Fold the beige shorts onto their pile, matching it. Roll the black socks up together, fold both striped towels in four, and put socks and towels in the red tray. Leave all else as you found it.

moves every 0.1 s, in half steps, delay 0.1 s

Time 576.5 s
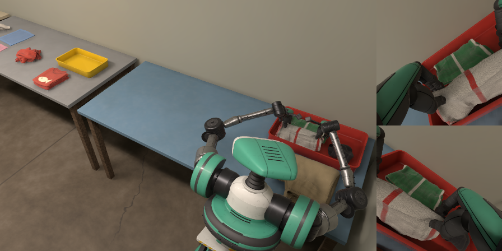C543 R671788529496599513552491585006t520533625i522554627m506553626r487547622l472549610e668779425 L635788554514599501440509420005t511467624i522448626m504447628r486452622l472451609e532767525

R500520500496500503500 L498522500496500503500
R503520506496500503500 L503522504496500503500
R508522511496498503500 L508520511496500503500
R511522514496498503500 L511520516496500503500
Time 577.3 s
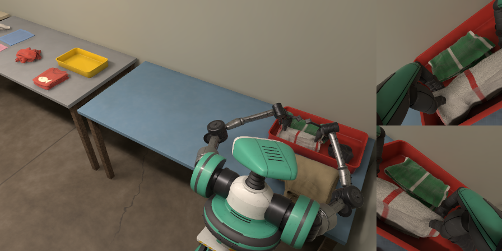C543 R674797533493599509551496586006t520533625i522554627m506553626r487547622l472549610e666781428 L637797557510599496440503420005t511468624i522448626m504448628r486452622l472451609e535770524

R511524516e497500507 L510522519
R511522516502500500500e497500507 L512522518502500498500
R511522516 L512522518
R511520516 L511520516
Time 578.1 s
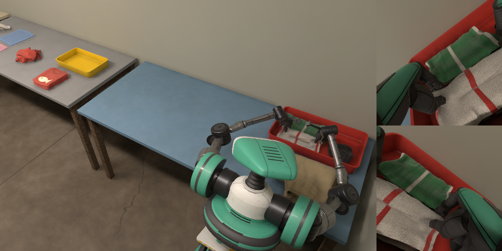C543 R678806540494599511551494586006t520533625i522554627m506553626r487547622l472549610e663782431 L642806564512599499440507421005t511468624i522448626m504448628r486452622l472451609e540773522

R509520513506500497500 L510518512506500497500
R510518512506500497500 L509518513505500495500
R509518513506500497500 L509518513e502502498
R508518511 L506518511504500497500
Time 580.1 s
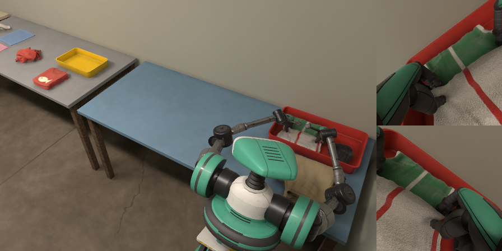C543 R682812545497599516551488585015t517533624i521562627m504564625r487562622l470564611e661784433 L645812570516599504440513421015t514468623i522438627m504438627r487437623l471436611e542776521

R503498504i500511498m500508500r501508500l502507499 L503496504i499488497m500491497r501491499l501492499
R503498504t500496500i500503499m500502500l501505499 L503498504t500504501i500497499m499499499l501496499
R503498504i500498500l501503499 L503496504
R503496504t500502500 L503498504502502500500m500501501
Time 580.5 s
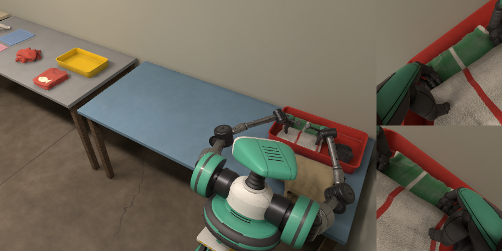C543 R682812546498599517551487585043t515518624i521576625m504575625r488575622l472576609e661784434 L646812570516599504441513421043t515482624i521424625m504425625r488426622l472424609e543775521

R503496504t500501500 L503496504t500499500i500501500l500499500
R503496504 L503498504
R501498504 L503496504
R501498504502500500500 L503498504
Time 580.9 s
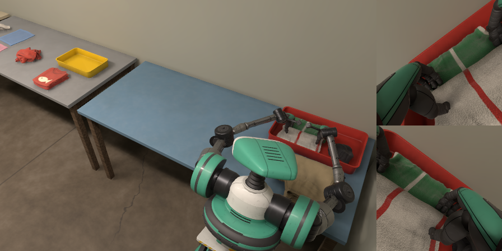C543 R683812546498599517551487585041t515519624i521575625m504575625r488575622l473577609e660783435 L647812571516599504440513421041t515481625i521425625m504426626r488425622l473423609e544775521

R501498504 L503496504
R502498502
hold
hold
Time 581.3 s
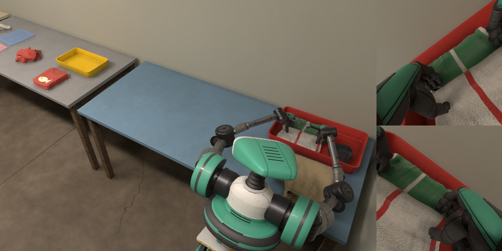C543 R683811547498598517551486585041t515519624i521575625m504575625r488575622l473577609e660783435 L647811572516599504440513421041t515481625i521425625m504426626r488425622l473423609e545775520

hold
R503494504 L503496506
R506490509 L506490509
R506484511 L508484511
R505482507 L505482507
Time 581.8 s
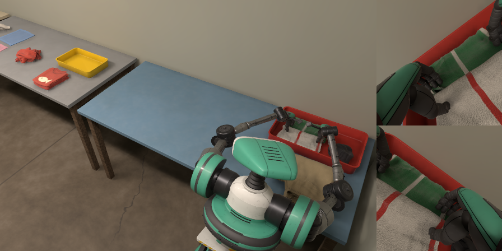C543 R684810548498598517551486585041t515519624i521574625m504575625r488575622l473577609e659782436 L648810573516599504440513421041t515481625i521425625m504426626r488425622l473423609e546774520

R503478506 L503480506
R503476504 L500476502502498500500
R500474500 L500472500
R499470496 L498470498500500500500
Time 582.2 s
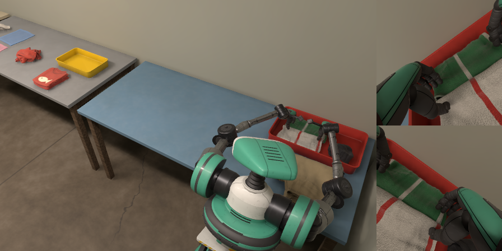C543 R685806550498598517551486585041t515519624i521574625m504575625r488575622l473577609e659780438 L649806574516599505440514421041t515481625i521425625m504426626r488425622l473423609e548772519

R497466494498500500500 L497466494
R494462491 L494462491498500500500
R490458490 L491458487
R491456485 L490458488498500502500
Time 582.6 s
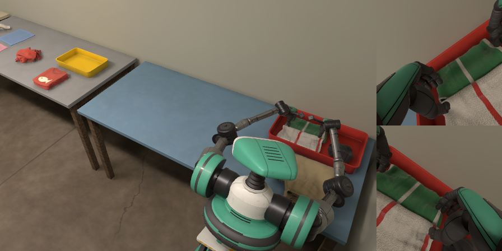C543 R684799548498599516551487585041t515519624i521574625m504575625r488575622l473577609e659777438 L648799573516599504440513421041t515481625i521425625m504426626r488425622l473423609e547770520

R488456482498500502500e512480490 L489458484498500502500
R486456478496500503500 L486456478496500503500
R481454473 L482452471
R477452466496500503500 L477452466496500503500e476480511
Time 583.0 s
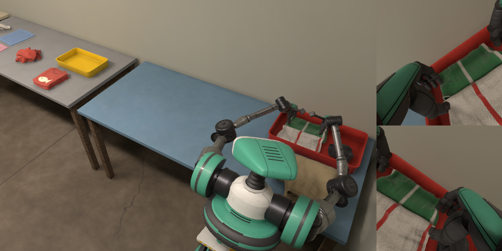C543 R682791544497599515551488585041t515519624i521574625m504575625r488575622l473577609e661774436 L645791569515599503440511421041t515481625i521425625m504426626r488425622l473423609e545766521

R474450460 L473452462e472478511
R474452458496500503500 L472452460496500503500
R480468471 L480468471
R491488487498500500500 L491488487
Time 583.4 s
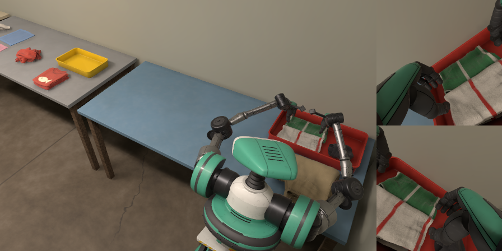C543 R677781537496599514551490585041t515519624i521574625m504575625r488575622l473577609e665772432 L640781562514599501440509420041t515481625i521425625m504426626r488425622l473423609e540763523

hold
hold
hold
hold
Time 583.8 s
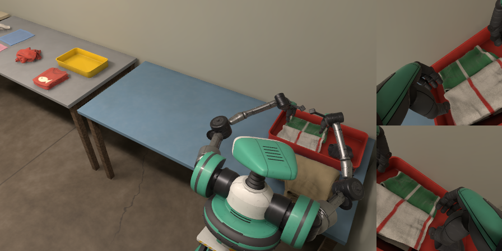C543 R676781536496599513551491585041t515519624i521574625m504575625r488575622l473577609e665772432 L640781561513599501440509420041t515481625i521425625m504426626r488425622l473423609e539762523

hold
R498498500 L500496498
R498498500
hold
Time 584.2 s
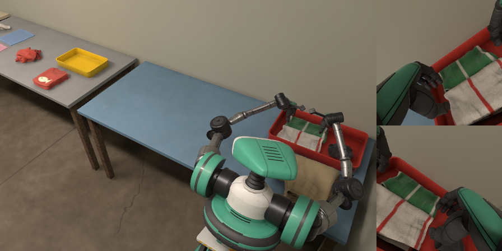C543 R676781536496599513551491585041t515519624i521574625m504575625r488575622l473577609e665772432 L640781561513599501440509421041t515481625i521425625m504426626r488425622l473423609e539762523

hold
hold
R498486498t500497500i500503500m500503500r500503500l500503500 L496486499t500502500i500498500m500498500r500498500l500498500
R495474497t500492500i500509500m500508500r500509500l500507500 L491474498t500508500i500492500m500492500r500492500l500492500
R493464495t500486500i500514500m500513500r500514500l500511500 L489464498t500513500i500487500m500487500r500487500l500487500
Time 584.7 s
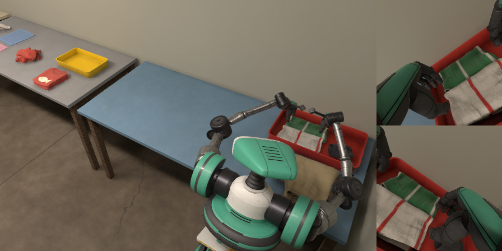C543 R676779536496599513551491585044t515517624i521576625m504576625r488577622l473579609e665772432 L639779561513599501440509421043t515482625i521424625m504424626r488424622l473422609e539762523

R493464493m500511500 L489466498t500512500i500488500m500488500r500488500
R493466495 L490466500502500498500l500495499
R495466497502500500500 L490466500l500498499
R493466497 L490466500
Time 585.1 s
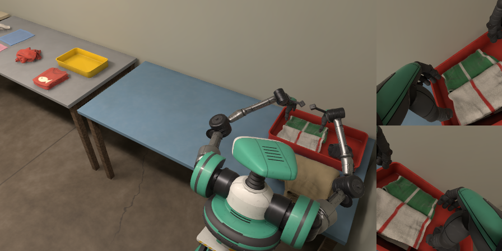C543 R674772535496599513551491585069t515505624i521589625m504589626r488589622l473589609e665768433 L637773560514599501440510421069t515495625i521411625m504411626r487411622l473411609e538759523

R493466495l500501500 L489466498
R493466495 L489466498
R495466495l500501500 L491464498
R493466495l500502499 L492464500
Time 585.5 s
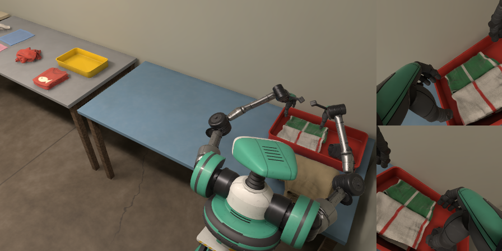C543 R673766534496599514551490585070t515504624i521589625m504589626r488589622l473590609e664765434 L635766560515599501440510421070t515496625i521411625m504411626r487410622l473412609e537757523

R493466495502500498500 L492468500502500500500
R495478497 L494478499
hold
hold
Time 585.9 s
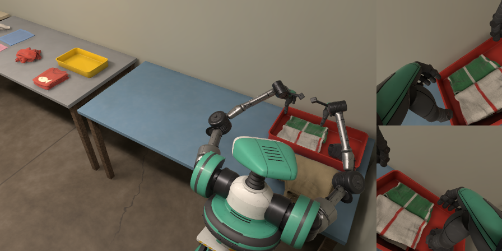C543 R672761534497599515551489585070t515504624i521589625m504589626r488589622l473588609e664762435 L634761560515599502440511421070t515496625i521411625m504411626r487410622l473412609e538754523

hold
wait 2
R500500500 L498500500
hold
hold
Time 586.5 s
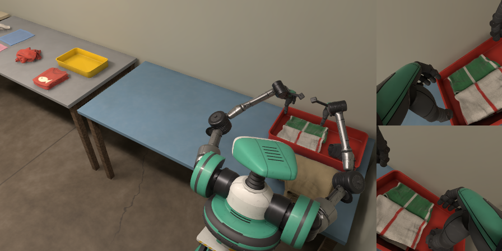C543 R672761534497599515551489585070t515504624i521589625m504589626r488589622l473588609e664762435 L634761560515599502440511421070t515496625i521411625m504411626r487410622l473412609e537754523

L500500500
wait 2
B498500500
B491499500
B480499500
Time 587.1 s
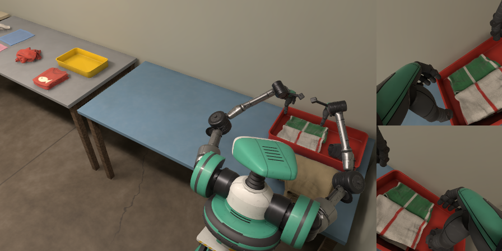C543 R672761534497599515551489585070t515504624i521589625m504589626r488589622l473588609e664762435 L634761560515599502440511421070t515496625i521411625m504411626r487410622l473412609e537754523

R497494494500500500500 B467499500
B457500500
B448499500
B441499500
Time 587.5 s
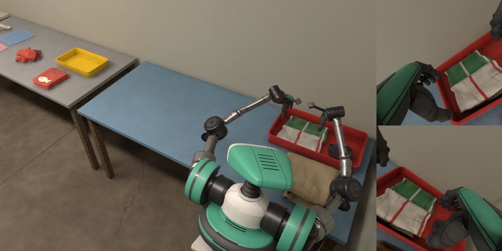C543 R665761522497599514551489585070t515504624i521589625m504589626r488589622l473588609e657762425 L626761549515599502440511421070t515496625i521411625m504411626r487410622l473412609e531754514

B434498500
B430499500
B427499500
L497496496 B427499500
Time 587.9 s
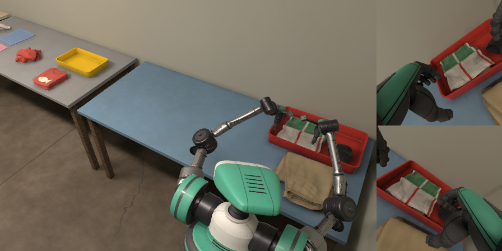C543 R650761500497599514551489585070t515504624i521589625m504589625r488589622l473588609e643762404 L611761527515599502440511421070t515496625i521411625m504411626r487410622l473412609e517754493

R498500500 B428498500
B431498499
B436499499
B443499500
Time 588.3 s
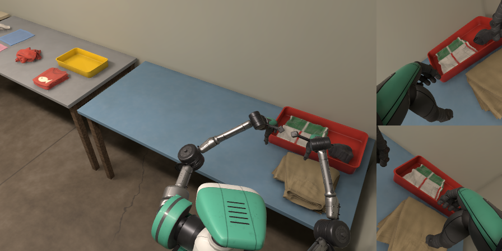C543 R634761476497599514551489585070t515504624i521589625m504589626r488589622l473588609e627762380 L595761503515599502440511421070t515496625i521411625m504411626r487410622l473412609e500754469

B451499500
B461499500
B471500500
B483500500
